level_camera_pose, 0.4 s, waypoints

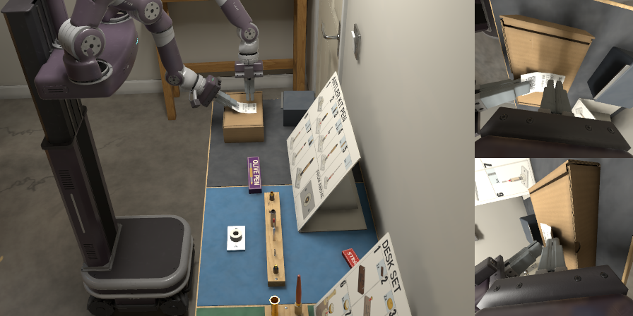R -76 1065 1595, 82 58 -1, -58 82 1, 0. L -14 1051 1615, -1 96 -27, 100 0 -1, 4. Base. Camera 1153, -4 63 77, 100 6 0
R481766649582558499442582501000 L496763654499596473600500499004 B500500500

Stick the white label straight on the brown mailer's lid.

L496769651500596472600499499007
